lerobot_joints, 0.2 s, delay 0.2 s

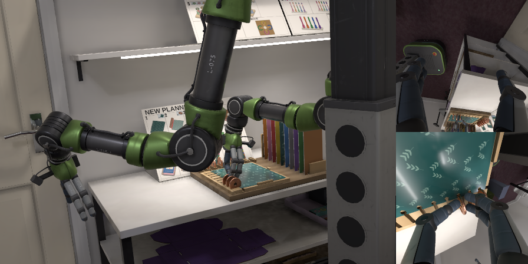R joints -8 4 93 5 -74 -152, 486 -101 841, -28 34 -90, -91 20 36, 8, tips 0 -11 143, 12 13 146, -12 14 146. L joints 38 9 94 34 -79 143, 494 441 893, -2 -21 -98, 100 -7 0, 126, tips 0 75 145, 12 -74 147, -12 -74 147. Torso joints 696. Base. Camera -582 830 1295, 78 -59 -21, -61 -79 -8
{"right_j1.pos": -8.0, "right_j2.pos": 3.7, "right_j3.pos": 92.7, "right_j4.pos": 4.8, "right_j5.pos": -73.7, "right_j6.pos": -151.7, "right_grip.pos": 6, "right_thumb_x.pos": 0.0, "right_thumb_y.pos": -11.3, "right_thumb_z.pos": 143.5, "right_index_x.pos": 11.5, "right_index_y.pos": 13.2, "right_index_z.pos": 146.1, "right_middle_x.pos": -11.5, "right_middle_y.pos": 13.6, "right_middle_z.pos": 146.3, "left_j1.pos": 38.1, "left_j2.pos": 8.8, "left_j3.pos": 94.0, "left_j4.pos": 33.9, "left_j5.pos": -78.7, "left_j6.pos": 142.7, "left_grip.pos": 100, "left_thumb_x.pos": 0.0, "left_thumb_y.pos": 75.4, "left_thumb_z.pos": 145.1, "left_index_x.pos": 11.5, "left_index_y.pos": -74.1, "left_index_z.pos": 146.5, "left_middle_x.pos": -11.5, "left_middle_y.pos": -74.1, "left_middle_z.pos": 146.5, "t1.pos": 696.4, "forward.pos": 0.0, "left.pos": 0.0, "turn_left.pos": 0.0}

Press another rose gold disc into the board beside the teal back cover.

{"right_j1.pos": -4.3, "right_j2.pos": 1.9, "right_j3.pos": 98.8, "right_j4.pos": 4.8, "right_j5.pos": -76.9, "right_j6.pos": -153.8, "right_grip.pos": 8, "right_thumb_x.pos": 0.0, "right_thumb_y.pos": -13.9, "right_thumb_z.pos": 144.5, "right_index_x.pos": 11.5, "right_index_y.pos": 12.8, "right_index_z.pos": 146.2, "right_middle_x.pos": -11.5, "right_middle_y.pos": 12.6, "right_middle_z.pos": 146.0, "left_j1.pos": 38.1, "left_j2.pos": 8.9, "left_j3.pos": 93.9, "left_j4.pos": 33.9, "left_j5.pos": -78.7, "left_j6.pos": 142.7, "left_grip.pos": 100, "left_thumb_x.pos": 0.0, "left_thumb_y.pos": 75.9, "left_thumb_z.pos": 145.0, "left_index_x.pos": 11.5, "left_index_y.pos": -74.1, "left_index_z.pos": 146.5, "left_middle_x.pos": -11.5, "left_middle_y.pos": -74.1, "left_middle_z.pos": 146.5, "t1.pos": 696.4, "forward.pos": -0.1, "left.pos": 0.0, "turn_left.pos": 0.0}
